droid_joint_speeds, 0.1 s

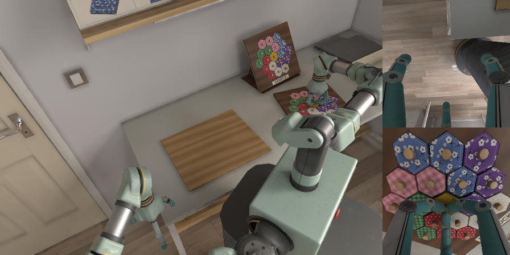R joints 72 107 -85 84 -111 93 -10, 207 -713 822, 0 0 -100, -75 66 0, 7, tips 0 -12 132, 10 6 132, -10 5 132. L joints 96 56 -75 127 -122 131 -64, 375 252 959, 0 0 -100, 0 -100 0, 142, tips 0 82 147, 71 -41 147, -71 -41 147. Torso joints 264. Base. Camera -57 435 1781, 51 -50 -70, -78 -61 -14

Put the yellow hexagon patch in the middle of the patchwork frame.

[-0.01, 0.00, 0.00, 0.00, 0.00, 0.00, 0.00, 1.00, 0.000, 0.000, 0.000, 0.000, 0.000, 0.000, 0.000, 0.000, 0.000, 0.00, 0.00, 0.00, 0.00, 0.00, 0.00, 0.00, 0.00, 0.000, 0.000, 0.000, 0.000, 0.000, 0.000, 0.000, 0.000, 0.000, 0.000, 0.000, 0.000, 0.00]
